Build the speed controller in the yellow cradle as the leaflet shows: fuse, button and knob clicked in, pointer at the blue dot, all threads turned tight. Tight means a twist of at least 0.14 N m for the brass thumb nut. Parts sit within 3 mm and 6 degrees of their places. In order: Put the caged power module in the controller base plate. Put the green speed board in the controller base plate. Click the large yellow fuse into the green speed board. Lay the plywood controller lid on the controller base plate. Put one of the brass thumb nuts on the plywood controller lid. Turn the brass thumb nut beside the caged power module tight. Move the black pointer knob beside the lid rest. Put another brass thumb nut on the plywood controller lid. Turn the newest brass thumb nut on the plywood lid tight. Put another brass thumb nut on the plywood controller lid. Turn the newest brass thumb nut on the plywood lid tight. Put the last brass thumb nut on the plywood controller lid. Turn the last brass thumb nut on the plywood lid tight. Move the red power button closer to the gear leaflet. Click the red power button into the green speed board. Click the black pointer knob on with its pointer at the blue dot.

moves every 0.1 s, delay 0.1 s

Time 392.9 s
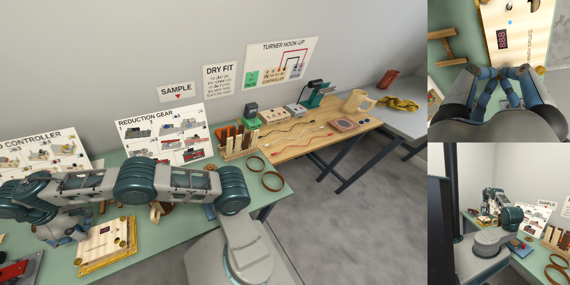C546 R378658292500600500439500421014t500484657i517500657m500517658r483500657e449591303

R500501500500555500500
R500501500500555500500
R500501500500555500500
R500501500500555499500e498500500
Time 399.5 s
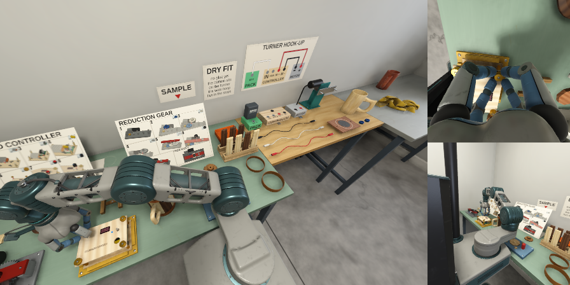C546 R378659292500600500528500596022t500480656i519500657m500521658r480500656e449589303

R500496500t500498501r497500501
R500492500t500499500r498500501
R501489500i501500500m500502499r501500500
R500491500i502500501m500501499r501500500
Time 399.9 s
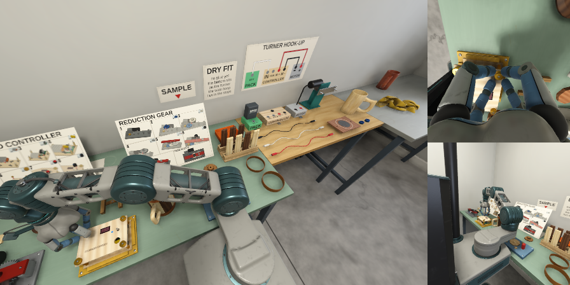C546 R378658292500600500528500596024t500478657i519500657m500521658r477500657e449588303

Rt500500501
Ri502500501
hold
hold
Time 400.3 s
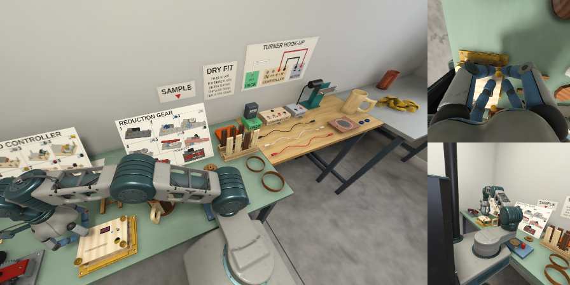C546 R378656292500600500528500596025t500478658i521500657m500522657r478500657e449587303

R502494501t500488500i512500500m500511500r489500500
R504487504t500476500i524500500m500523500r477500500
R509481509t500471500i534500500m500533500r466500500e507494505
R514477514t500473500i529500500m500529500r471500500
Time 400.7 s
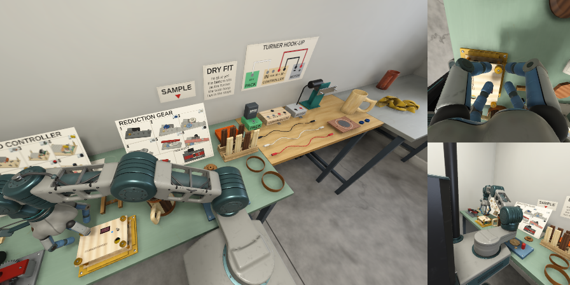C546 R379652293500600500528500596055t500462658i536500658m500536658r464500658e450586303

R520472520500499500500t500483499
R525467525500497500500e524474513
R529467529500494499500
R531468531500491499500
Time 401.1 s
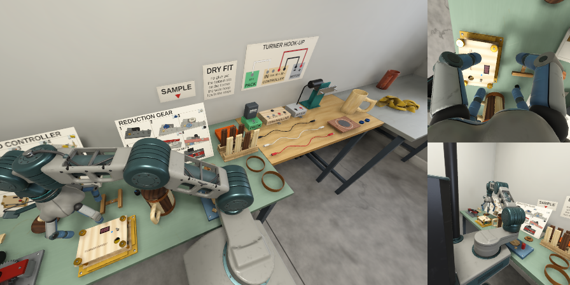C546 R388639302500600500525500597100t500440657i559500658m500559658r441500658e458579308

R533469533501488499500e531475512
R534471534501486499500e533472509
R535474534501483499500
R535478535501480499500
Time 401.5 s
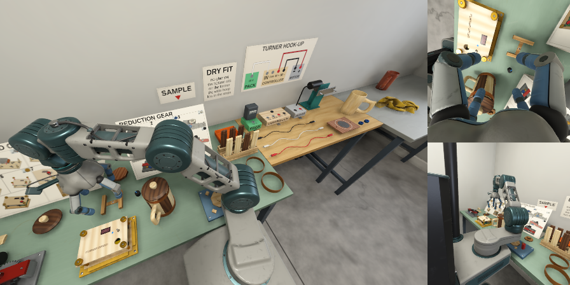C546 R401627316500600501506499600101t500440657i560500658m500560658r441500658e471568313

R536478536501479499500
R538480536501477499500
R537483537502476499500
R537486537502475498500
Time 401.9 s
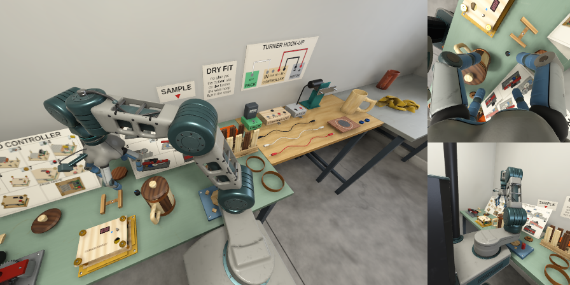C546 R417617332499600502474498597101t500440657i560500658m500560658r440500658e486558317

R538488537502473498500
R537490536502473498500e509493489
R537492536502473498500e499495486
R536495535502473497500e492497486
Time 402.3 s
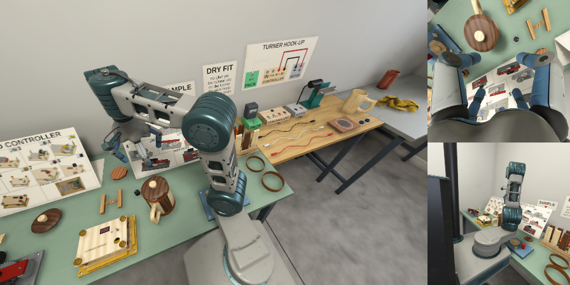C546 R433610348499600504439496579101t500440657i560500658m500560658r440500658e494553315

R536498535503473497500e487499489
R536499536503473497500e482500492
R535499536503473497500e478501495
R535499535503473496500e477502498
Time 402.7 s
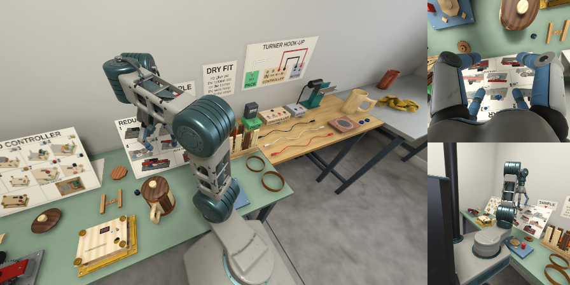C546 R448607363498600506413496549101t500440657i560500658m500560658r440500658e491552311

R536500535503473496500e484502502
R537501536502473496500e496501508
R538501538502473496500e506501514
R538500538502473497500e511501517
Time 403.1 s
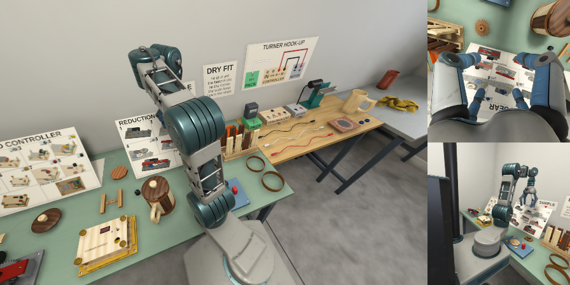C546 R463606378499600508401499511101t500440657i560500658m500560658r440500658e487553312

R538499538502473497500
R539500538502473497500
R540501540502474497500e528501521
R539502540502475498500e531501522
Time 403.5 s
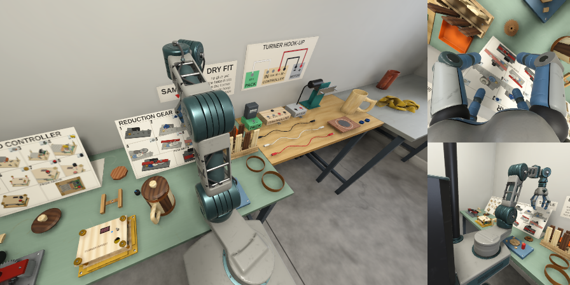C546 R480607394500600509404503471101t500440657i560500658m500560658r440500658e493554321

R539503539502476498500e527503525
R538503539502478498500e524505528
R538504540502480498500
R539506540502481498500
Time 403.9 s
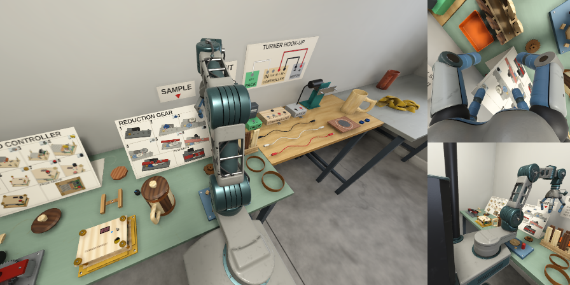C546 R496609411500599511420507440101t500440657i560500658m500560658r440500658e504555332

R539509540502484498500
R537511539502487499500
R536513537501491499500
R534513534501495500500
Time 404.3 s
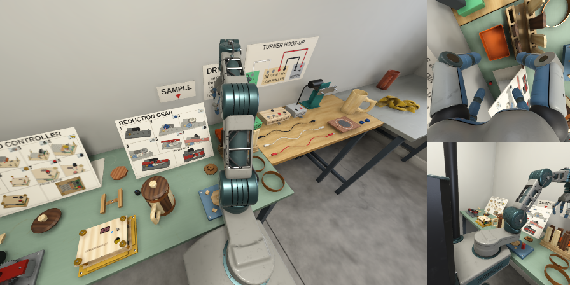C546 R512613427500599512436509424101t500440657i560500658m500560658r440500658e513560346

R526513528
R522511522501500500500
R515508516
R509506510
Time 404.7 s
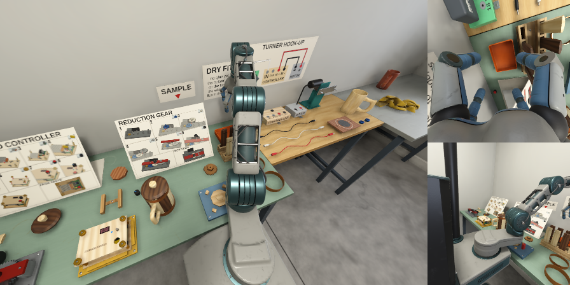C546 R523618438500599512439510422101t500440657i560500658m500560658r440500658e521569359

R505504505
hold
hold
hold
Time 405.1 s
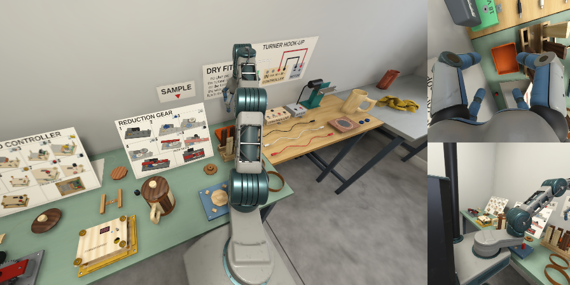C546 R525620440500599513439510422101t500440657i560500658m500560658r440500658e524571361

hold
Rt500512500i502500500m500488500r512500500
Rt500515503m500492503r510500502
Rt500510505m500491502r510500502
Rt500519499m500483497r510500501
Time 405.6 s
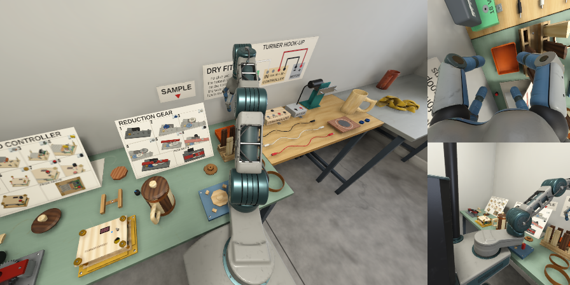C546 R525620440500599513439510422082t500452659i561500658m500552659r449500659e524571361

Rt500529491m500483497r511500500
Rt500529491m500483497r512500500
Rt500525489m500484495r512500499
Rt500520491m500484495r512500499
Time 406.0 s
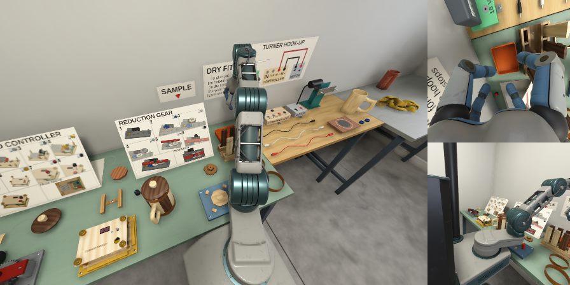C546 R525620440500599513438510422034t500481653i561500658m500534657r461500659e524571361

Rt500519490m500485494r511500499
Rt500517491m500485493r508500499
Rt500516490m500486492r504500499
Rt500515489m500486491
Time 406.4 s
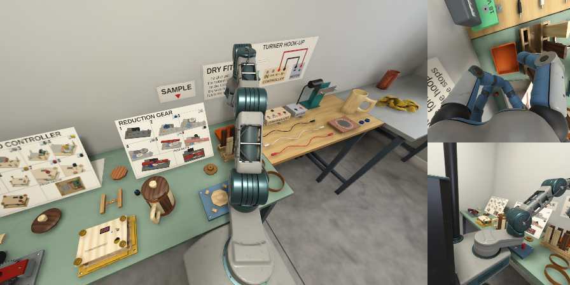C546 R525620440500599513438510422000t500504641i561500658m500517650r473500658e524571361

Rt500513493i488500500m500503504
Rt500500506i485500500m500511506
Rt500485513i486500500m500510505
Rt500483510i487500500m500509504
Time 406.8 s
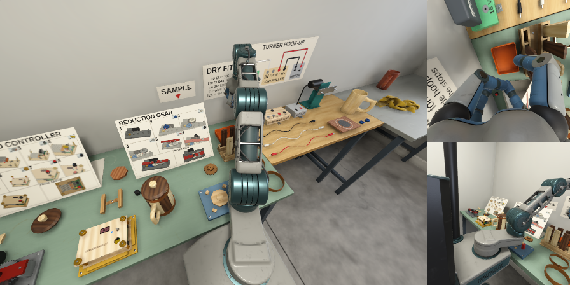C546 R525620440500599513438510422000t500510642i551500658m500525655r474500657e524571361

Rt500486505i490500500
Rt500486503
Rt500484504
Rt500482505m500501500
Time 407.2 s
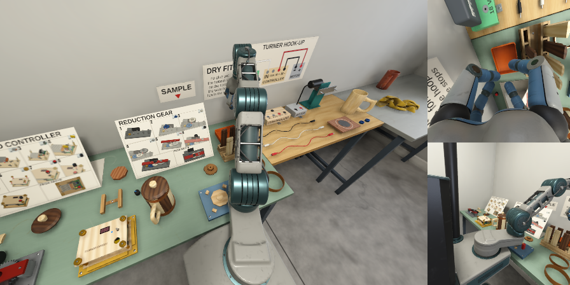C546 R525620440500599513438510422024t500488652i540500658m500532658r474500657e524571361

Rt500482504
Rt500481503
hold
hold
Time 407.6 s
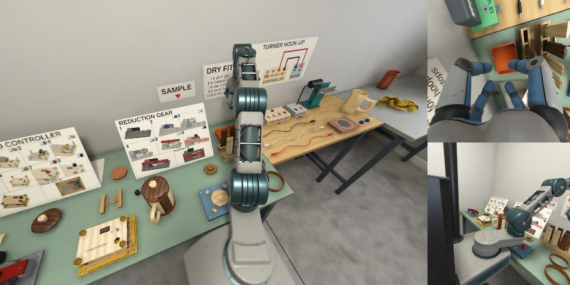C546 R525620440500599513438510422048t500465657i539500658m500532658r474500657e524571361

hold
Rr507500501
Rr514500495
Rr516500493
Rr515500493
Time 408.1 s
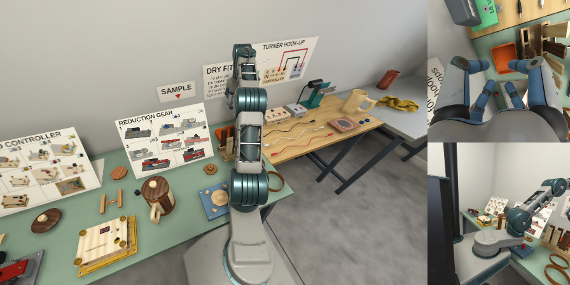C546 R525620440500599513438510422052t500461658i539500658m500532658r479500657e524571361

Rr515500492
Rr514500491
Rr514500490
Rr513500490
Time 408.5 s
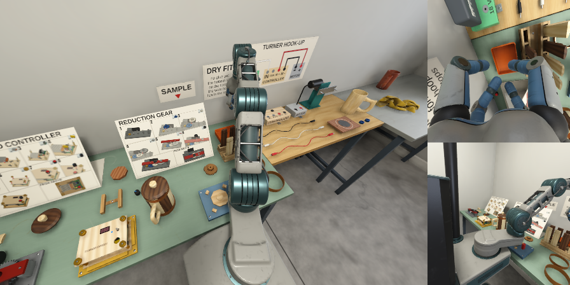C546 R525620440500599513438510422052t500461658i539500658m500532658r498500648e524571361

Rr512500489
Rr512500488
Rr511500488
Rr510500487
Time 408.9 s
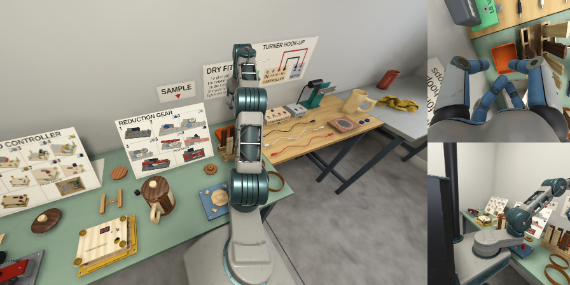C546 R525620440500599513438510422052t500461658i539500658m500532658r513500635e524571361

Rr504500495
R499500500502501501500r504500495
R498500501503503501500r503500495
R497500500505505502500e506489488
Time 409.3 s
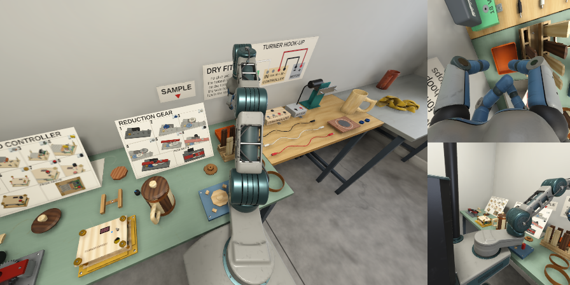C546 R525620440500599514438511422052t500461658i539500658m500532658r521500625e525570360

R495502500506506503500
R496502500508508504500r501500497
R493503500509509506500
R490504501510509506500r500500498
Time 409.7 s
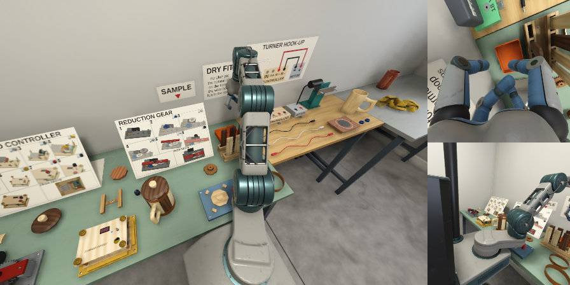C546 R523620441498597522431514429052t500461658i539500658m500532658r523500620e526565354

R491505501510509507500r500500498
R489507501509509508500r500500498
R486508502509509509500r500500498
R482511503507507510500r501500498
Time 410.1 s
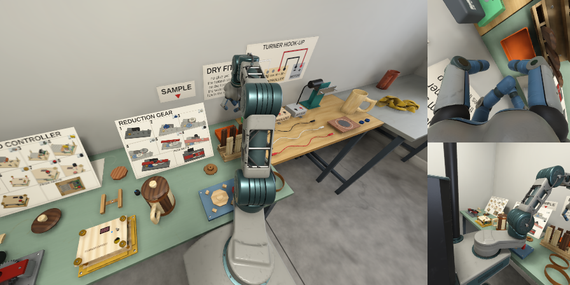C546 R519623442492593536420516442052t500461658i539500658m500532658r524500618e527560346

R478514504504505511500r501500497
R477517505501501513500
R478517505499498514500r500500498
R481516504498496515500r500500498
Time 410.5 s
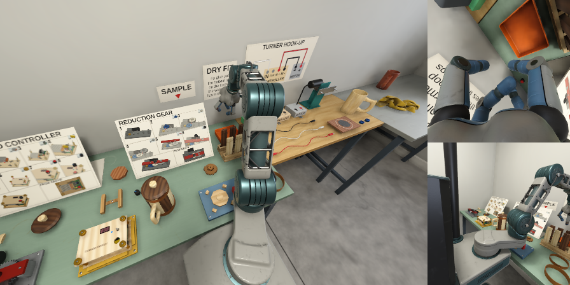C546 R510628443481588543414506449052t500461658i539500658m500532658r525500615e528559345

R482515503497496515500r500500498
R482515503497496515500r500500498
R481515503497496515500r500500498
R479517503497496515500r500500498
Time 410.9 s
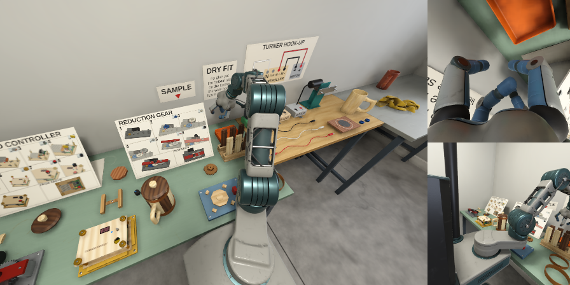C546 R501635445461583538418486445052t500461658i539500658m500532658r525500613e533564352

R477519502497495514500r500500498
R475520501496495513500r500500498
R473520501494495511500r500500498
R473519500493495509500r500500498
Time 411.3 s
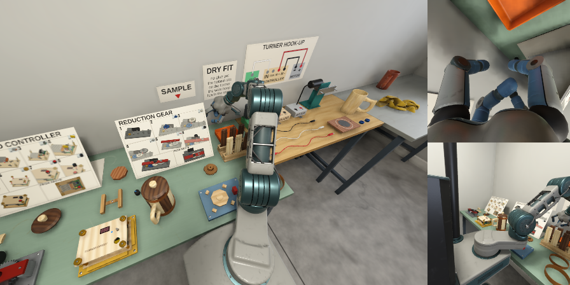C546 R490642445443576531426468442052t500461658i539500658m500532658r525500610e535572361

R474518500492495508500r500500498
R478515500493496506500r500500498
R482513499494496504500r500500498
R486509499495497503500r500500498
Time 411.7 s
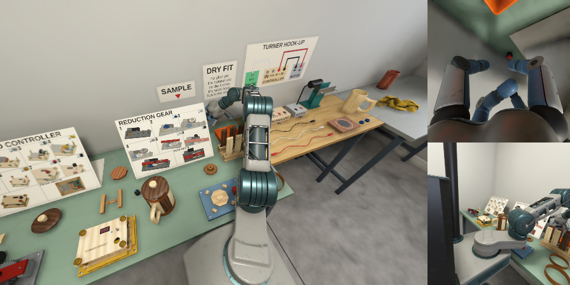C546 R479649445433572519434453441052t500461658i539500658m500532658r525500608e534584371

R491506499497498502500r500500498
Rr500500498
R499501500r500500498
R500500500r500500498
